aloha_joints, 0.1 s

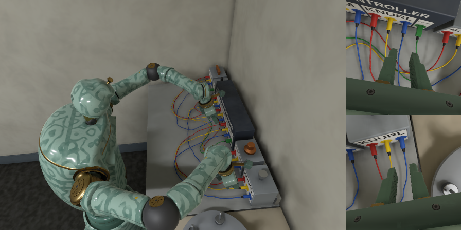R joints 134 38 -125 96 -108 72 -140, 621 -241 175, 39 -4 -92, -10 -99 0, 21. L joints 116 25 -101 80 110 -86 76, 659 121 179, 39 -4 -92, -11 -99 0, 21. Torso joints 237. Base. Camera 354 -653 989, 8 73 -68, 98 -17 -7
[2.020, 0.429, -1.754, 1.395, 1.921, -1.499, 1.318, 0.19, 2.331, 0.671, -2.186, 1.671, -1.880, 1.260, -2.437, 0.19, 0.237, 0.000, 0.000, 0.000]

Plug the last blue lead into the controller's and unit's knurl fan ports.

[2.041, 0.436, -1.751, 1.410, 1.950, -1.525, 1.332, 0.19, 2.356, 0.677, -2.183, 1.685, -1.868, 1.286, -2.449, 0.19, 0.236, 0.000, 0.000, 0.000]
